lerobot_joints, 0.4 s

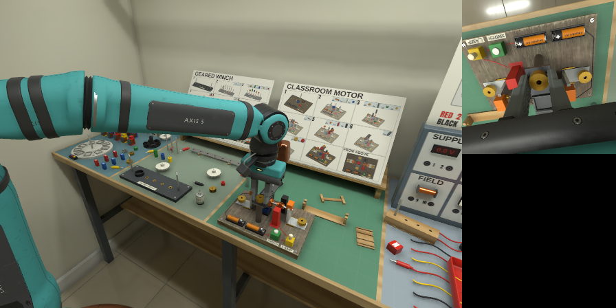R joints 50 -1 106 0 74 -36, 437 -441 108, 0 0 -100, 24 97 0, 25. Camera -124 -495 558, 85 21 -49, 25 -97 1
{"j1.pos": 49.7, "j2.pos": -0.9, "j3.pos": 106.3, "j4.pos": 0.3, "j5.pos": 74.3, "j6.pos": -36.1, "grip.pos": 23}

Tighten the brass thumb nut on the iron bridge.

{"j1.pos": 49.5, "j2.pos": -0.9, "j3.pos": 106.3, "j4.pos": 0.0, "j5.pos": 74.3, "j6.pos": 24.6, "grip.pos": 0}
